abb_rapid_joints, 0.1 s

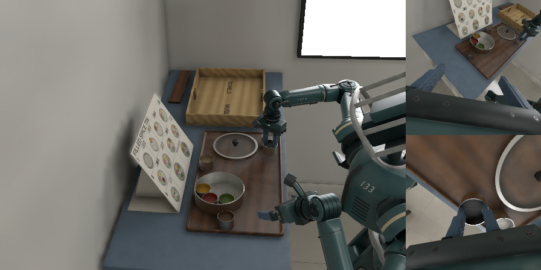R joints 83 107 -81 116 -87 91 -36, 278 -505 78, 0 0 -100, 71 -70 0, 33. L joints 71 48 -28 126 -82 84 11, 388 104 305, 35 -72 -60, -90 -44 0, 110. Torso joints 371. Base. Camera 661 1112 1257, -6 -82 -57, -100 9 -3
T_ROB_R: MoveAbsJ [82.7,107.1,-80.5,115.8,-87.2,91.2,-36.4], vmax, fine, tool0;
T_ROB_R: g_MoveTo 32.6;
T_ROB_L: MoveAbsJ [71.0,47.8,-28.2,125.9,-82.1,83.7,11.3], vmax, fine, tool0;
T_ROB_L: g_MoveTo 110.0;
Set_torso [371.2];
Set_base [0.0,0.0,0.0];

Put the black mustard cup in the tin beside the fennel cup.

T_ROB_R: MoveAbsJ [84.2,103.5,-73.8,115.6,-84.4,98.8,-32.5], vmax, fine, tool0;
T_ROB_R: g_MoveTo 34.7;
Set_base [-0.1,0.0,0.0];
